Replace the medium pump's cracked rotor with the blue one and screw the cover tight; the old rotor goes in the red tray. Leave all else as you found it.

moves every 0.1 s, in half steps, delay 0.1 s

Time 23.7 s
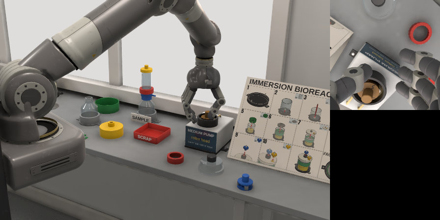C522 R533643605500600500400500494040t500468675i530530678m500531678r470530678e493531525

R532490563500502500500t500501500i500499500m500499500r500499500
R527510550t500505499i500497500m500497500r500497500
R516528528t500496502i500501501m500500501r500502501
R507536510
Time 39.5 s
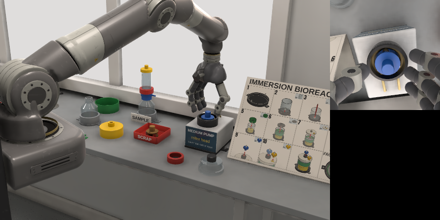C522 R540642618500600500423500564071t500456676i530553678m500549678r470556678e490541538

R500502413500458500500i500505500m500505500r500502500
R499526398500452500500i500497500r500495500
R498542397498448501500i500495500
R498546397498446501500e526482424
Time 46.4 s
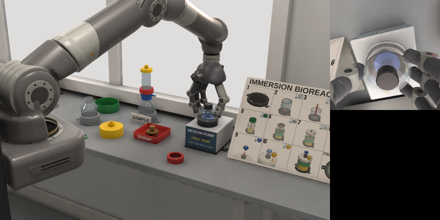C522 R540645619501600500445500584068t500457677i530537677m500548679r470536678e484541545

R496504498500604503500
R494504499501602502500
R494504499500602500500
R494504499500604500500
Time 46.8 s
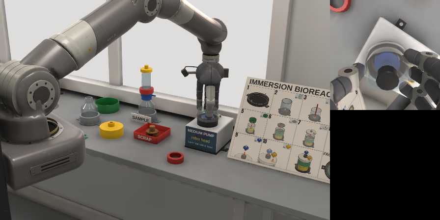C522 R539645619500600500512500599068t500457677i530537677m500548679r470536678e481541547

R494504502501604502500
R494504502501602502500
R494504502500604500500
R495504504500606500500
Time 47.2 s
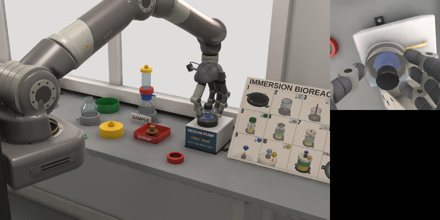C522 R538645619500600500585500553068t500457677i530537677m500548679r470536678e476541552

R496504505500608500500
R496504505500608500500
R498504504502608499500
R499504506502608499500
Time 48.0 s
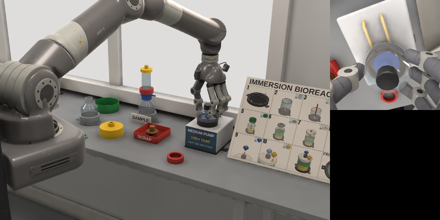C522 R539645621499600500546500411068t500457677i530537677m500548679r470536678e468545559

R502504503499608498500
R504504502499608498500
R504504502500608500500
R503504500500608500500
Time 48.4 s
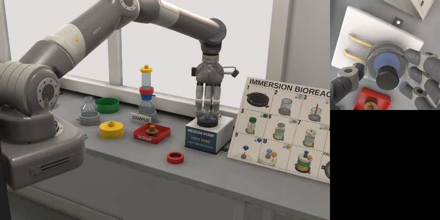C522 R539645621499600500465500406068t500457677i530537677m500548679r470536678e465548563

R503504500499608498500
R503504498499608498500
R502504499500586500500
R502504499500544500500
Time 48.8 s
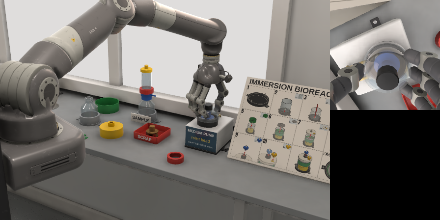C522 R540645621500600501410500457068t500457677i530537677m500548679r470536678e461551566

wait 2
R500502500t500517497i500490498m500488499r500491498
R500500500t500506499i500496499m500495499r500497499
Rt500499500i500501500m500501500r500501500
Rt500498500i500502500m500502500r500502500
Rt500497500i500503500m500503500r500503500
R500500500498496501500t500496500i500504500m500504500r500504500
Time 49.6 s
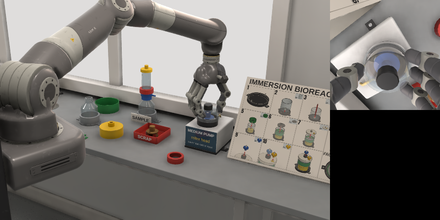C522 R540645620500600500408500461071t500455677i530539677m500550679r470538678e461552566

R497500500498472501500t500488499i500514500m500511500r500515500
R496500498500444500500t500490499m500508500
R496498498502420499500t500493499i500509500m500503499r500510500
R497500500500402500500t500498499m500497499
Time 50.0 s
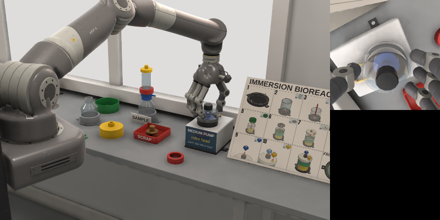C522 R539646620500600500423500436090t500446677i530551678m500559679r470551678e462549565

R500500500500394500500m500494499
R500500500500394500500m500495500
R499498498500394500500
R497500500500392500500
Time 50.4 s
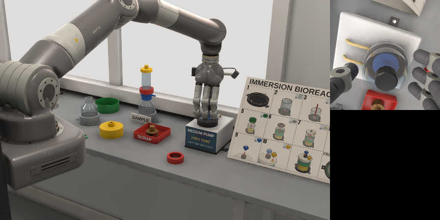C522 R539646620500600500483500401086t500445676i530552678m500554678r470552678e465547562

R500500500500394500500
R498498501500394500500
R499500498500394500500
R499500498498394501500
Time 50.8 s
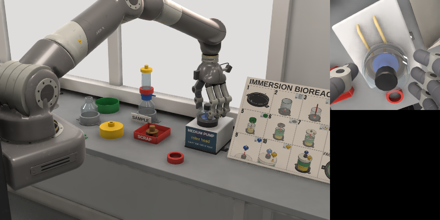C522 R539645620501600500569500428084t500445676i530552678m500552678r470552678e470543558

R500500500500394500500
R500500497501394502500
R499500496500394500500
R500498497500394500500
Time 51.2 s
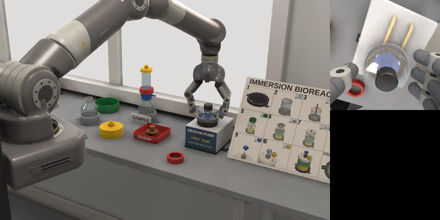C522 R539646620500600500600500501084t500445676i530552678m500552678r470552678e474541554

R500500500498394501500
R500500500500394500500
R502500499500396500500
R502498499500398500500
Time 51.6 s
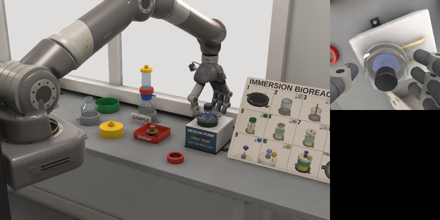C522 R539646620500600500567500574084t500445676i530552678m500552678r470552678e478541550

R502500499500398500500
R502500499500398500500
R502500499500400500500
R500500500500400500500
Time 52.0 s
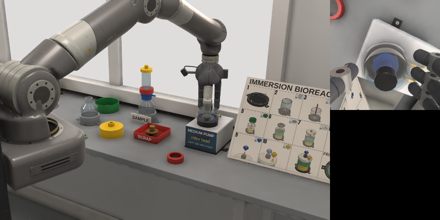C522 R539645620500600500495500600084t500445676i530552678m500552678r470552678e482541547

R501500502500398500500
R501500502500398500500
R502500499500400500500
R500500500498400501500
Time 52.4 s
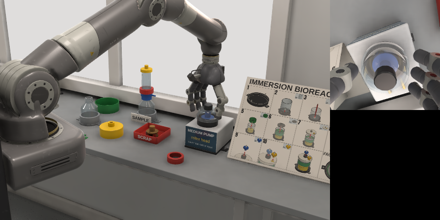C522 R539645620500600501433500574084t500445676i530552678m500552678r470552678e484542545

R501500502500400500500
R500502503500398500500e516508485
R500500500500398500500e533518473
R500500500500396500500e545530464
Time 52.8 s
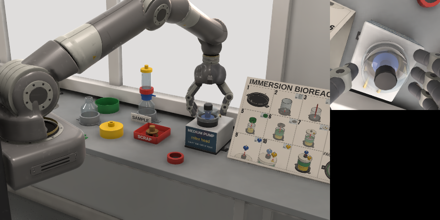C522 R539646620500600500400500496084t500445676i530552678m500552678r470552678e490545540

R503500500500414500500e539530469
R501500502500458500500
R498500501500490500500
hold
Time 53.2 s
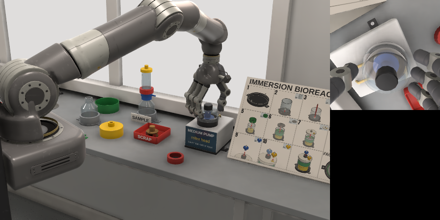C522 R539646620500600500414500449084t500445676i530552678m500552678r470552678e495549537

hold
hold
Rt500508500i500491500m500492500r500490500
Rt500517501i500492502m500490501r500492502
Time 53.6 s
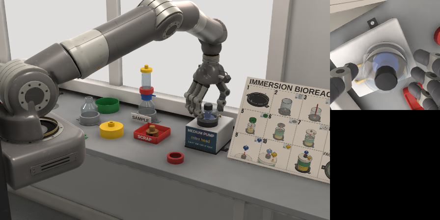C522 R539646620500600500414500449084t500445676i530552678m500552678r470552678e495549536

Rt500519500i500487499m500486499r500486499
Rt500518500i500487499m500486499r500487499
Rt500520498i500486498m500486498r500486498
Rt500520497i500489499r500489499
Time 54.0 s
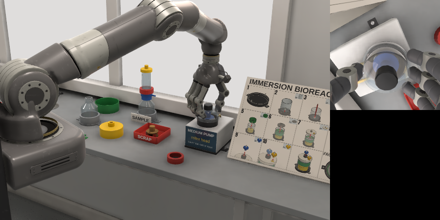C522 R539646620500600500414500449068t500456677i530539677m500547678r470539678e495549537

Ri500488498r500489498
Ri500488498m500485498r500487498
Rr500488498
Ri500489498
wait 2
R500500500500528500500
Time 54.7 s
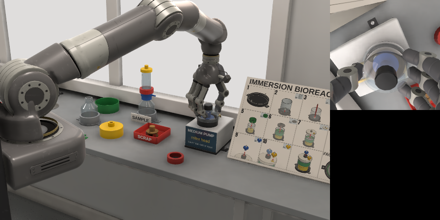C522 R539645620500600500414500449067t500456677i530536677m500546678r470534678e495549536

R499500498500558500500
R499500498500578500500
R499500498500590500500e498498504
R499500498500596500500
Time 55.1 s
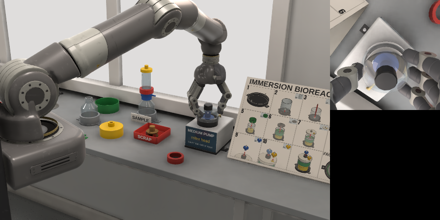C522 R539645620500600500400500493067t500456677i530535677m500546678r470533678e494548537

R499500498500598500500
R499500498500598500500
R499500498501598502500
R499500498501598502500
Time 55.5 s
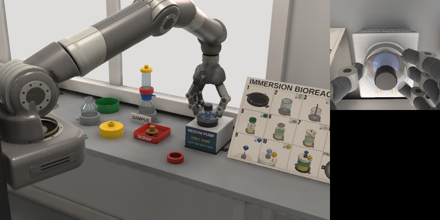C522 R539646620500600500429500570067t500455677i530535677m500546679r470533678e492546538

R497500500500596500500
R497500500500596500500
R497500500500598500500
R497500500501598502500e496498505
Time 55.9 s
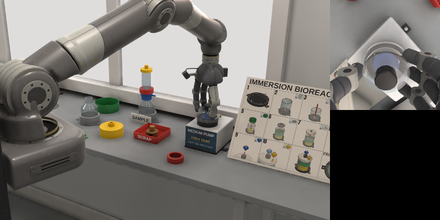C522 R539646620500600500496500600067t500456677i530535678m500546678r470533678e489544541

R497500500501598502500
R496500501500598500500
R497500502500600500500
R497500502500602500500
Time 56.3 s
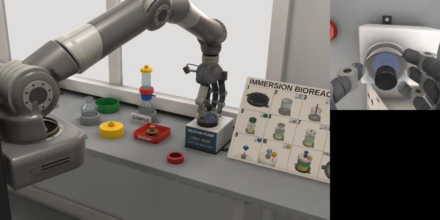C522 R539646620500600500566500575067t500456677i530535678m500546678r470533678e487543543

R497500502500602500500
R497500502502602499500
R497500502502602499500
R500500503500602500500
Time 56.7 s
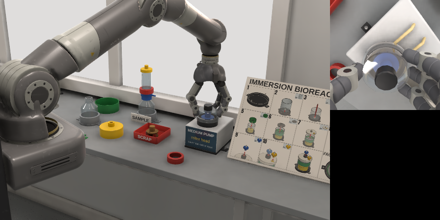C522 R539646620500600500600500506067t500456677i530535678m500546679r470534678e484542545

R500500503500602500500e490500510
R500500503500602500500
R500502503500602500500
R500500503500602500500
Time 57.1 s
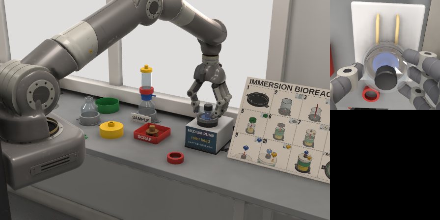C522 R539646620499600500575500434067t500456677i530535678m500546678r470534678e481542548

R500500503499602498500
R501502502499602498500
R501500502502602499500
R501500502500602500500
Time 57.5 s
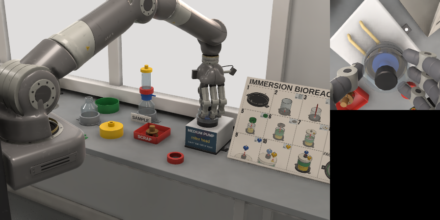C522 R539646620500600500515500401067t500456677i530535678m500546678r470534678e478542551

R501502502500602500500
R500500500499594498500
R500500500500576500500e493504510
R500500500500558500500
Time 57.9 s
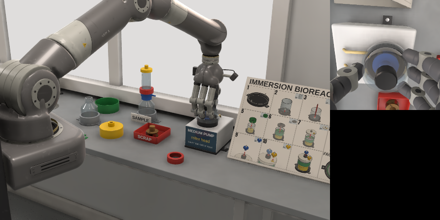C522 R539646620500600500445500416067t500456677i530535678m500546678r470533678e474543554

R500500500500542500500
R500500500500532500500
R500500500500524500500
R500500500500518500500
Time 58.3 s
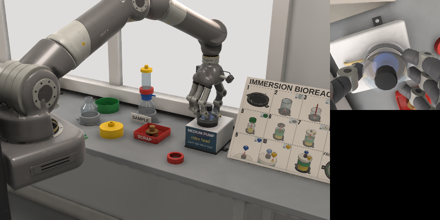C522 R539646620500600500422500438067t500456677i530535678m500546678r470534678e472543556

R500500500500516500500
R500500500500516500500
R500500500498516501500
R500500500500498500500
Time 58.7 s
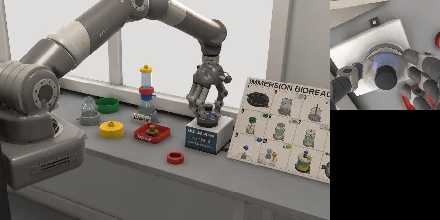C522 R539646620500600500417500444067t500455677i530535678m500546679r470534678e472544556

hold
hold
hold
hold
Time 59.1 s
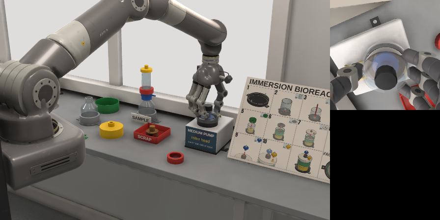C522 R539646620500600500419500441068t500455677i530535678m500546679r470533678e472543556

Rt500512498i500494499m500491499r500494499
R500500500500502500500t500502500i500499500m500498500r500499500
Rt500499500i500501500m500501500r500501500
R500498500500504500500t500498500i500503500m500503500r500503500
R500486500t500497500i500504500m500504500r500504500
R500470500t500495500i500509500m500506500r500509500
R502442499500500500500t500486499i500519500m500513500r500520500
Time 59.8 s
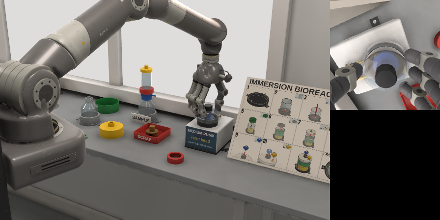C522 R539643620500600500418500443075t500451678i530540678m500550679r470538678e472542555

R502420499t500481498i500524500m500520499r500526500
R500412500t500483498i500521500r500522500
R497416500i500512500m500508500
R500434500m500500499
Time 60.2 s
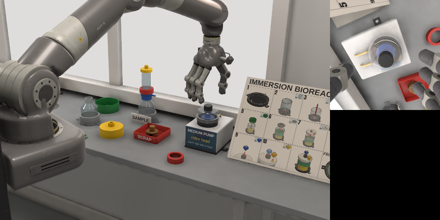C522 R539627620500600501418501442109t500435676i530563678m500568678r470562679e470536554

R500456500t500498500m500497500
R502478499
hold
R500500500
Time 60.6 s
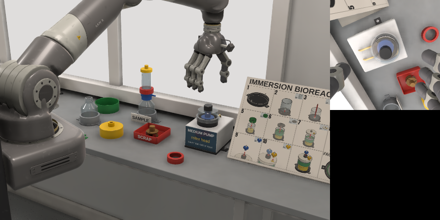C522 R539618620500600500418500442111t500432676i530565678m500566678r470565678e469534552

hold
hold
hold
hold
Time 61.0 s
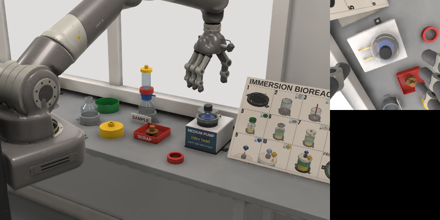C522 R539619620500600500418500442111t500432676i530565678m500566678r470565678e469534552

hold
hold
R500500500
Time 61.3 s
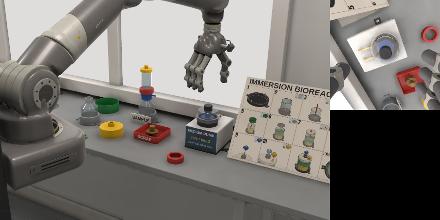C522 R539619620500600500418500442111t500432676i530565678m500566678r470565678e469534552

done
